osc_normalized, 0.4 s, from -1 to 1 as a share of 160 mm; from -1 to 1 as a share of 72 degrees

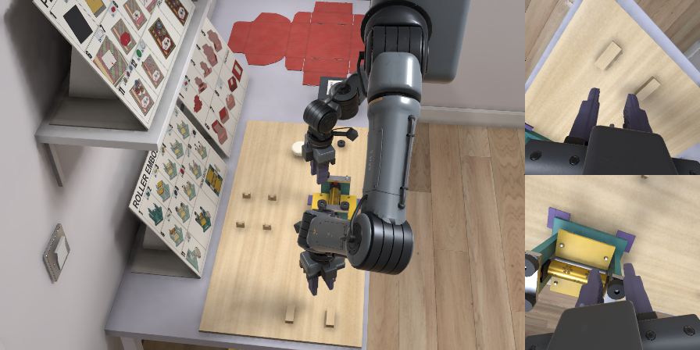R 188 -50 136, 0 0 -100, 49 -87 0, 28. L 153 305 117, 0 0 -100, 87 50 1, 32. Base. Camera 108 1310 1498, 12 -70 -71, -99 -14 -3

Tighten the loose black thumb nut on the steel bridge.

[-0.166, -0.141, 0.000, 0.000, 0.000, 0.000, 0.40, 0.000, 0.000, 0.000, 0.000, 0.000, 0.000, 0.31, 0.000, 0.000, 0.000]
